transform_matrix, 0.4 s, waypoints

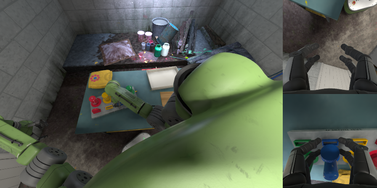R 443 -94 88, 7 -3 -100, 30 95 -1, 44, tips 19 -30 147, 18 30 147, -18 33 147, -18 -32 147. L 531 412 157, 1 -2 -100, -97 24 -1, 57, tips 19 36 147, 18 -37 147, -18 -37 147, -18 36 147. Base. Head -37 60. Camera 86 -38 800, 39 -30 -87, -60 -80 0
right matrix: -0.951 0.300 0.073 0.443 0.299 0.954 -0.028 -0.094 -0.078 -0.005 -0.997 0.088; gripper: 0.044; thumb: 0.019 -0.030 0.147; index: 0.018 0.030 0.147; middle: -0.018 0.033 0.147; ring: -0.018 -0.032 0.147
left matrix: -0.243 -0.970 0.011 0.531 -0.970 0.242 -0.015 0.412 0.012 -0.015 -1.000 0.157; gripper: 0.057; thumb: 0.019 0.036 0.147; index: 0.018 -0.037 0.147; middle: -0.018 -0.037 0.147; ring: -0.018 0.036 0.147
base: 0.000 0.000 0.000
head: -0.646 1.056

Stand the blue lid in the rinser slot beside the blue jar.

right matrix: -0.950 0.301 0.081 0.443 0.300 0.954 -0.025 -0.094 -0.084 0.000 -0.996 0.087; gripper: 0.045; middle: -0.018 0.014 0.142; ring: -0.018 -0.014 0.143
left matrix: -0.242 -0.970 0.011 0.530 -0.970 0.242 -0.016 0.412 0.012 -0.015 -1.000 0.158; thumb: 0.019 0.037 0.147; middle: -0.018 -0.036 0.147; ring: -0.018 0.037 0.147
